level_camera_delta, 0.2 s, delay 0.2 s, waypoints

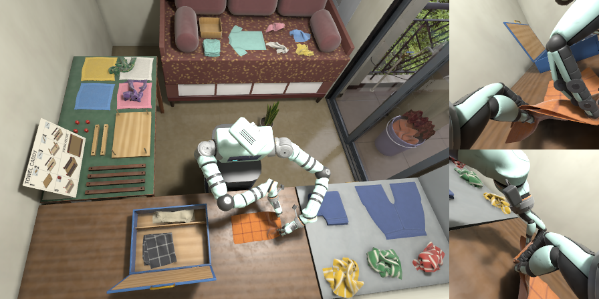R 458 1470 337, 20 97 -15, 25 -20 -95, 0, tips 11 33 105, 15 43 106, 4 41 105. L 465 1489 240, -43 90 -1, 61 31 73, 0, tips 11 -32 106, 18 -42 105, 1 -42 107. Base. Camera 1580, 8 89 45, 100 -9 0

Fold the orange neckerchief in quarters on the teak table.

R499500500501500500500t503519492i501488495m500495497 L498496500500501500500t504475491i498515494m502508496 B500500500
